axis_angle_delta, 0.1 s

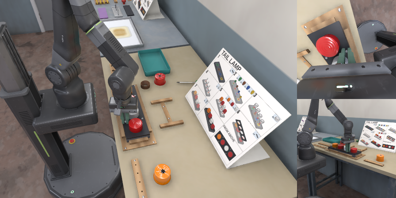R 295 -268 47, 0 0 -100, -96 28 0, 8. Base. Camera 236 -891 760, 18 70 -69, 97 -25 0

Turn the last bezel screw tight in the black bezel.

position: 0.0 -0.1 0.0; rotation: 0.00 0.00 -1.00 28.5; gripper: 0.0
base: 0.0 0.0 0.0
